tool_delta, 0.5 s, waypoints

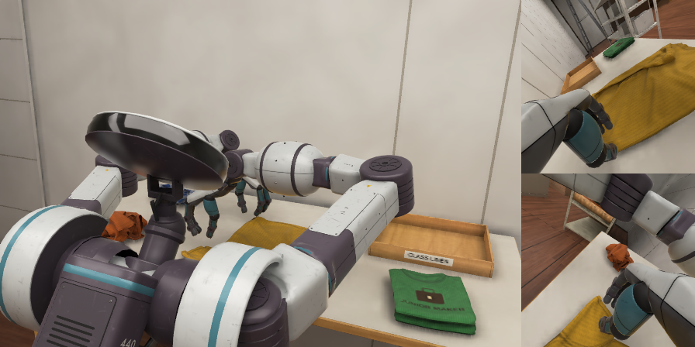R -162 593 1314, 1 100 0, -90 1 43, 28, tips 21 33 153, 29 82 155, 6 82 155. L -19 622 1571, 0 100 0, -93 0 38, 30, tips 21 -33 153, 30 -83 154, 6 -83 154. Base. Camera 1487, 1 30 96, 100 -3 0

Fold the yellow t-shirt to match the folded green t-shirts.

R501536529499500500500t500500500i500500500m500500500 L499497512500500500499t500500500i500499500m500500500 B500500500
